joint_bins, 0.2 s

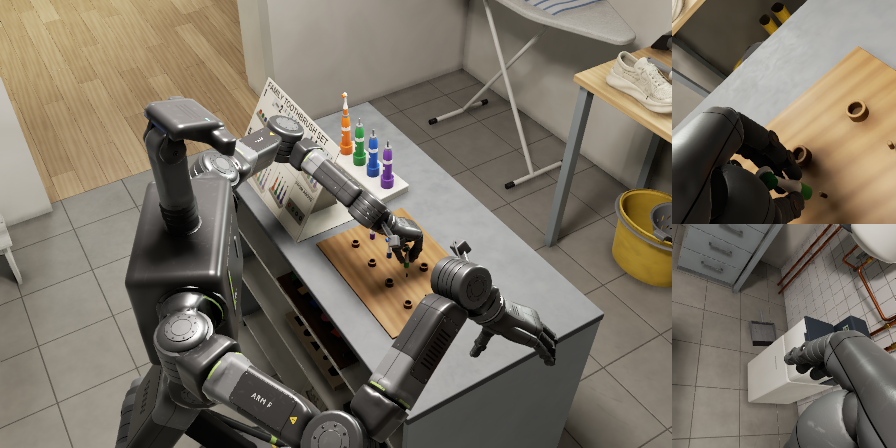R joints 93 44 -65 91 -114 90 -139, 560 -236 389, 0 0 -100, 100 0 0, 96, tips 15 -12 123, 21 106 124, 4 106 125, -13 107 122, -28 104 102. L joints 52 61 -73 113 29 -73 82, 457 305 73, 0 0 -100, -93 -37 0, 5, tips 16 -35 124, 23 -57 125, 6 -54 125, -10 -40 64, -21 -40 58. Torso joints 385. Base. Camera 255 -985 1398, 1 73 -68, 100 -4 -3

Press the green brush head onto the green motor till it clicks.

128 128 128 128 128 128 128 255 128 128 128 128 128 128 128 128 128 128 128 128 128 128 128 128 150 134 133 141 140 116 0 127 130 129 128 128 128 128 127 129 128 128 127 128 128 126 128 128 128 128
